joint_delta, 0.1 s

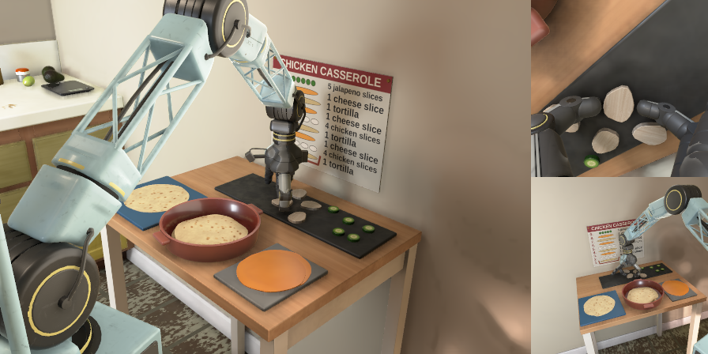R joints 3 48 7 80 -7 53 -26, 847 25 876, -1 0 -100, 84 54 -1, 48, tips 0 -37 158, 30 125 157, 0 34 160, -30 124 157. Torso joints 458. Base. Camera -273 -534 1496, 80 44 -40, 49 -87 2

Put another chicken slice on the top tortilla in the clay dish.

R500502500499500498501499t500500500i500500499m500500500r500500500 B500500500
